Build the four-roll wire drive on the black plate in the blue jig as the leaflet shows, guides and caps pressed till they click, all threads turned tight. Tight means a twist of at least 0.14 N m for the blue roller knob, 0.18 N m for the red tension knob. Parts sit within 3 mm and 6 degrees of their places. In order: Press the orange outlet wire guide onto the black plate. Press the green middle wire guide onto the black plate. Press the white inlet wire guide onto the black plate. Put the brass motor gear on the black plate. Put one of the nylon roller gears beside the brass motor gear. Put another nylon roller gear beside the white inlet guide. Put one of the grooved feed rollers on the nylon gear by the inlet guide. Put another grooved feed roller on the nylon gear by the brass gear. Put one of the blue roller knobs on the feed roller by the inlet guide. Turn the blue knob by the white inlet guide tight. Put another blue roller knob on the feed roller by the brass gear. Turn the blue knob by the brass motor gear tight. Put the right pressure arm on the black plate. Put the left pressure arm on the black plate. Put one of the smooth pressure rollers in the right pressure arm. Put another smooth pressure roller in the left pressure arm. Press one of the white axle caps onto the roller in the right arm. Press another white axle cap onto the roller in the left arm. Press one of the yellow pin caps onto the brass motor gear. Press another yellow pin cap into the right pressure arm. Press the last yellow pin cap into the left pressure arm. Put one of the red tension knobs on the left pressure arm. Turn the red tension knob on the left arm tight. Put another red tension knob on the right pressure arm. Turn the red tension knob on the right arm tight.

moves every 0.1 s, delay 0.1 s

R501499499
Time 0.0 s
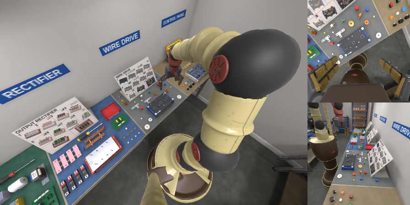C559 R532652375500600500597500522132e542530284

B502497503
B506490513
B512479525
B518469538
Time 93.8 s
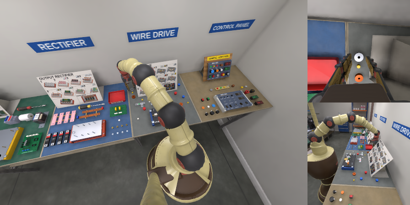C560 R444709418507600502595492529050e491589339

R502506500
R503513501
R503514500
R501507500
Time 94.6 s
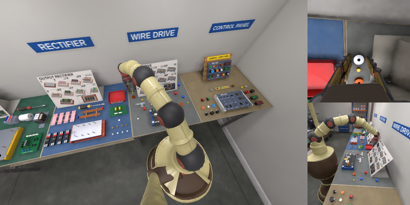C560 R445714419507600502595492529050e491592340

R501498499500499500475
hold
R501498499500500500500
hold
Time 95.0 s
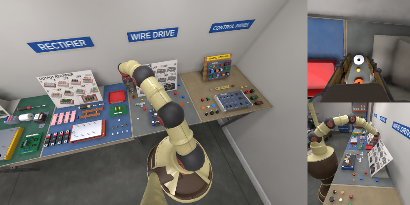C560 R445714419507600502595492530050e491592340

hold
hold
hold
hold
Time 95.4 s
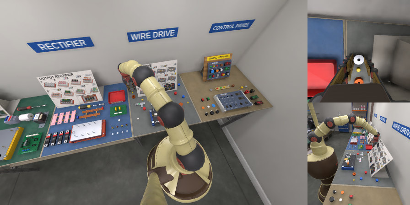C560 R445714419507600502595492530036e491592340

hold
hold
hold
hold
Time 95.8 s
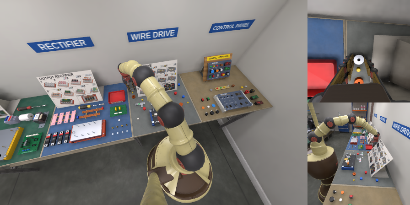C560 R445714419507600502595492530035e491592340

R501491492
R500483484
R499476471500497500500
R501475460500493500500
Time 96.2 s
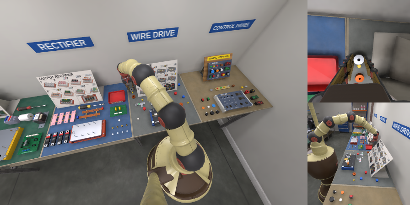C560 R445710414507600503595492530035e491588337

R506475454500490500500
R512475452499488500500
R518477453498486501500
R523478455498485501500
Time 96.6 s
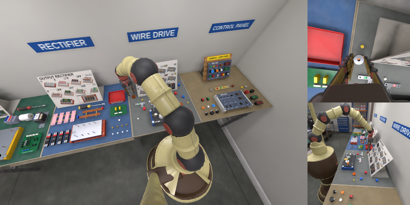C559 R447701396506600505589493545035e494571326

R529480457498484500500
R533482458498483500500
R537485461498482500500
R540486464498482500500
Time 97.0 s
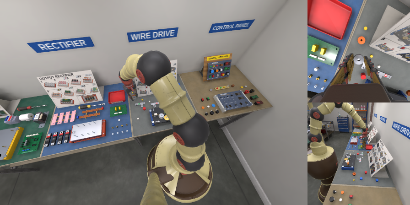C559 R459693378504600504576494565035e503556313

R543488467498481500500
R545489469498481500500
R548491471498481500500
R549492473498482500500
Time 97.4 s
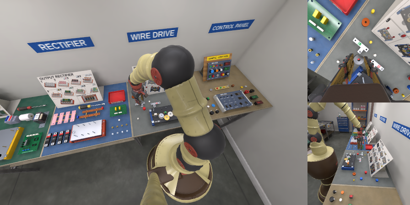C559 R476689365502600504556496583035e515545302

R550494475498482500500
R550495477499483499500
R551496479499483499500
R552497480499484499500
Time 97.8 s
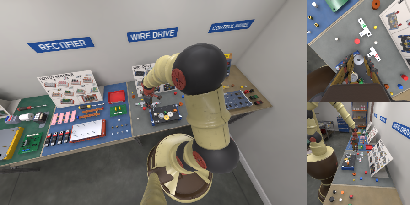C559 R496687355500600502533498594035e526539293

R553498481498485499500
R553499483499486499500
R552501485499488499500
R550502486499491499500
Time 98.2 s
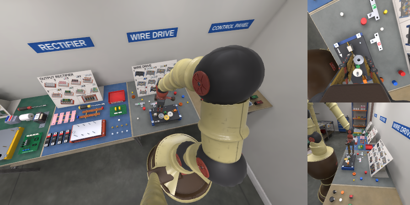C559 R517687347499600501512499599035e536536285

R544503489499494499500
R536503492
R527504495
R519505496
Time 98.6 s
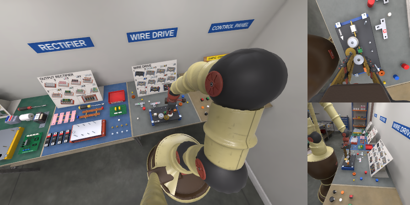C559 R534689343499600500504500600035e541535282

R510506498
R504505499
R501503500
R501501500
